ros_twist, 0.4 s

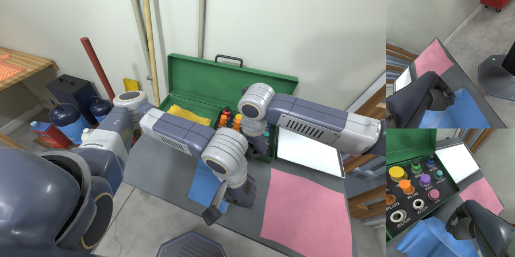R 447 -9 106, -14 40 -91, 31 -85 -42, 0, tips 15 45 123, 16 60 124, 6 44 65, -10 42 58, -22 41 53. L 272 -8 105, 8 32 -95, 1 95 32, 0, tips 8 -41 124, 17 -50 125, 7 -44 64, -10 -43 57, -22 -42 52. Base. Head 22 50. Camera 105 29 588, 59 24 -77, 38 -93 0

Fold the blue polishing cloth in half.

right_twist: {linear: {x: 0.001, y: -0.073, z: -0.063}, angular: {x: 0.00, y: 0.00, z: 0.00}}
right_gripper: {position: 0.000}
right_thumb: {thumb_x: 0.000, thumb_y: 0.000, thumb_z: 0.000}
right_index: {index_x: 0.000, index_y: 0.000, index_z: 0.000}
right_middle: {middle_x: 0.000, middle_y: 0.000, middle_z: 0.000}
right_ring: {ring_x: 0.000, ring_y: 0.000, ring_z: 0.000}
right_little: {little_x: 0.000, little_y: 0.000, little_z: 0.000}
left_twist: {linear: {x: -0.001, y: -0.073, z: -0.062}, angular: {x: 0.06, y: -0.01, z: 0.00}}
left_gripper: {position: 0.000}
left_thumb: {thumb_x: 0.000, thumb_y: 0.000, thumb_z: 0.000}
left_index: {index_x: 0.000, index_y: 0.000, index_z: 0.000}
left_middle: {middle_x: 0.000, middle_y: 0.000, middle_z: 0.000}
left_ring: {ring_x: 0.000, ring_y: 0.000, ring_z: 0.000}
left_little: {little_x: 0.000, little_y: 0.000, little_z: 0.000}
cmd_vel: {linear: {x: 0.000, y: 0.000}, angular: {z: 0.000}}
head: {pan: 0.00, tilt: 0.00}
